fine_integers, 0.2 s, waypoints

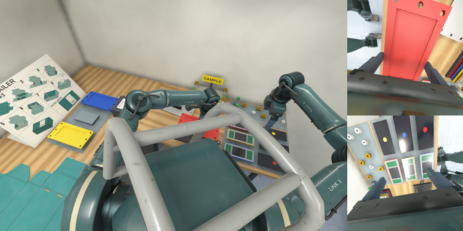R 503 -368 1051, 1 -2 -100, -98 19 -1, 110. L 487 -90 952, 0 1 -100, 98 -22 0, 108. Base. Camera -32 15 1654, 63 5 -77, 11 -99 2
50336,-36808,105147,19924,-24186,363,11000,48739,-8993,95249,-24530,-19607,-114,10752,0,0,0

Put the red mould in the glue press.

50326,-36817,105119,19925,-24188,363,11000,48739,-8994,94749,-24523,-19607,-120,9900,-9,2,1
